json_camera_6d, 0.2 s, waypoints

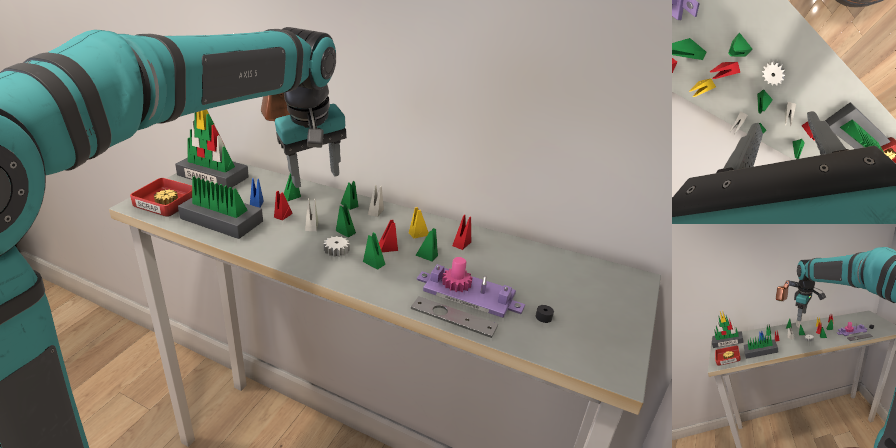R -37 -91 989, 6 73 68, -93 30 -24, 64. Camera 587, -1 -86 -52
{"arm": {"position": [-0.037, -0.091, 0.989], "rotation": [0.374, 0.617, -0.692, -0.926, 0.295, -0.237], "gripper": 0.064}}

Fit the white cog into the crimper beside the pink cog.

{"arm": {"position": [-0.004, -0.048, 0.993], "rotation": [0.302, 0.512, -0.804, -0.953, 0.175, -0.247], "gripper": 0.064}}
